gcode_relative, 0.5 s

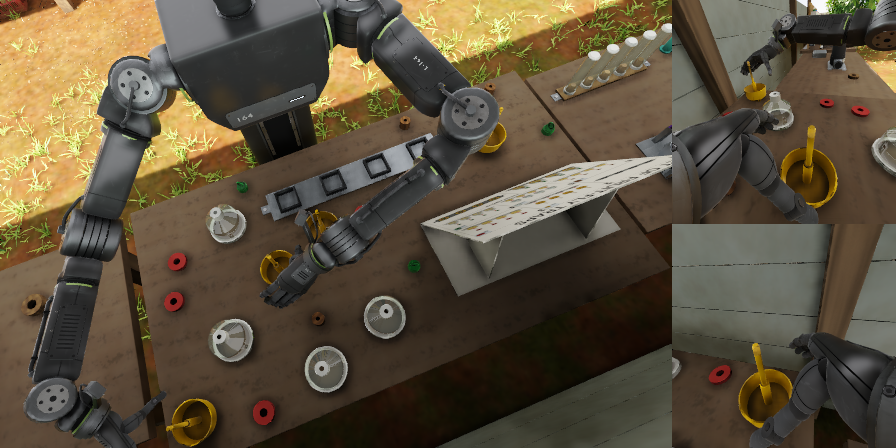R 634 -408 93, 6 67 -74, 100 -9 0, 81, tips 13 -23 96, 18 102 97, 3 102 98, -11 102 95, -23 97 79. L 424 -113 97, -46 -34 -82, -59 81 0, 81, tips 12 23 97, 17 -101 97, 3 -102 98, -11 -102 94, -24 -99 77. Base. Camera 673 -16 841, -38 6 -92, 36 93 -8

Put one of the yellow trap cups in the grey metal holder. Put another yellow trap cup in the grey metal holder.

T1 G91 G1 X1.2 Y0.3 Z-4.9 A0.3 B0.2 C0.1 S80.6
T2 G91 G1 X-2.7 Y-1.7 Z-6.4 A-0.1 B0.1 C-0.5 S80.6
